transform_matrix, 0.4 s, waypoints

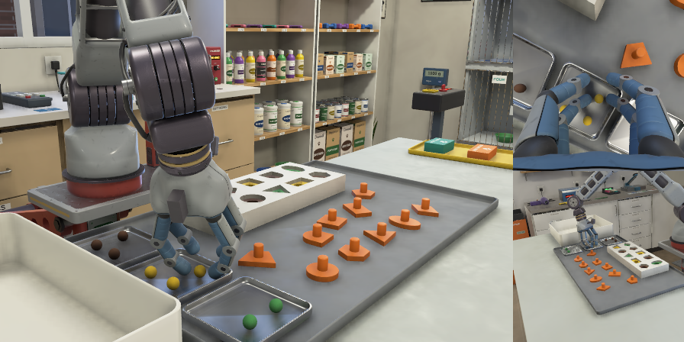R 816 -175 32, -16 30 -94, 88 48 0, 23, tips 18 -19 147, 18 20 147, -18 19 146, -18 -19 147. Base. Camera 1270 -583 318, -64 72 -27, 74 67 1
matrix: -0.454 0.875 -0.165 0.816 0.822 0.483 0.302 -0.175 0.344 0.002 -0.939 0.032; gripper: 0.023; thumb: 0.018 -0.019 0.147; index: 0.018 0.020 0.147; middle: -0.018 0.019 0.146; ring: -0.018 -0.019 0.147
base: 0.000 0.000 0.000

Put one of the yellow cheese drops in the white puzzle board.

matrix: -0.458 0.873 -0.166 0.816 0.818 0.487 0.306 -0.176 0.348 0.005 -0.937 0.031; gripper: 0.014; thumb: 0.018 -0.014 0.147; index: 0.018 0.015 0.147; middle: -0.018 0.014 0.146; ring: -0.018 -0.014 0.147
